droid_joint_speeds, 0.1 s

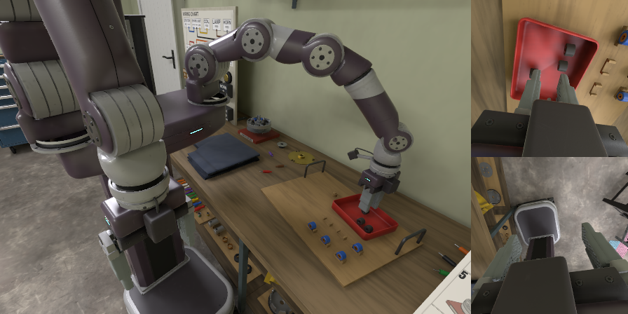R joints -3 14 26 114 0 25 3, 376 -170 236, 0 0 -100, 0 -100 0, 94. L joints 25 66 21 51 0 42 -45, 526 406 73, 0 0 -100, -34 -94 0, 28. Torso joints 796. Base. Camera 627 -252 555, -61 60 -51, 70 72 1

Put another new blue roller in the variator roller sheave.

[0.00, 0.00, 0.00, 0.01, 0.00, 0.00, 0.00, 0.00, -0.41, -0.08, 0.06, 0.09, 0.00, -0.08, 0.41, 0.71, 0.000, 0.000, 0.000, 0.00]
